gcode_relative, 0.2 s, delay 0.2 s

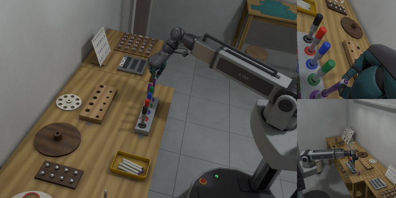R 599 -240 181, 0 0 -100, 80 59 0, 0, tips 15 41 120, 16 63 122, 7 33 70, -8 29 64, -17 31 57. Camera 711 992 1021, -6 -78 -62, -99 -3 13

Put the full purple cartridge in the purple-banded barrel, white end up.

G91 G1 X0.2 Y-0.1 Z-0.6 A-0.1 B-0.1 C0.0 S0.0
